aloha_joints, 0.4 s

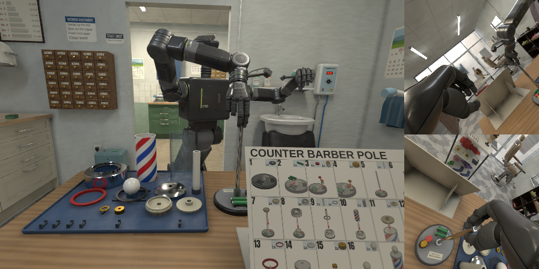R joints 127 25 -123 93 -95 77 -82, 553 -161 295, 0 0 -100, 82 -57 -1, 5, tips 15 36 124, 24 56 125, 6 57 125, -10 40 61, -21 40 55. L joints 47 83 -23 112 134 -40 -41, 442 270 426, 48 -51 -71, -39 60 -70, 16, tips 15 -31 124, 21 -62 125, 4 -62 126, -12 -62 122, -28 -65 109. Torso joints 312. Base. Camera 1067 -584 397, -86 46 -22, 47 88 2
[0.828, 1.457, -0.399, 1.962, 2.334, -0.691, -0.715, 0.16, 0.015, -0.031, 0.124, 0.021, -0.062, 0.125, 0.004, -0.062, 0.126, -0.012, -0.062, 0.122, -0.028, -0.065, 0.109, 2.221, 0.429, -2.153, 1.616, -1.662, 1.337, -1.424, 0.06, 0.015, 0.036, 0.124, 0.024, 0.056, 0.125, 0.006, 0.057, 0.125, -0.010, 0.040, 0.061, -0.021, 0.040, 0.055, 0.312, 0.000, 0.000, 0.000]

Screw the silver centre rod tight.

[0.834, 1.454, -0.400, 1.964, 2.325, -0.692, -0.705, 0.16, 0.015, -0.031, 0.124, 0.021, -0.063, 0.126, 0.004, -0.063, 0.126, -0.012, -0.062, 0.122, -0.028, -0.065, 0.109, 2.098, 0.159, -2.162, 1.152, -1.381, 1.811, -0.853, 0.00, 0.017, 0.050, 0.120, 0.022, 0.050, 0.123, 0.006, 0.051, 0.123, -0.010, 0.041, 0.057, -0.021, 0.041, 0.052, 0.312, 0.000, 0.000, 0.000]
